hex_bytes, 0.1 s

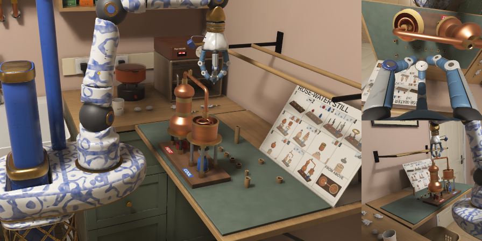R 120 370 1280, 2 100 -3, 2 3 100, 24, tips 0 -19 147, 16 10 147, -18 11 146. Base. Camera 708, 1 38 92, 100 -3 0

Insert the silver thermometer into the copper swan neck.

8CF86974A800800800EF9800800800800800800800800800800800800
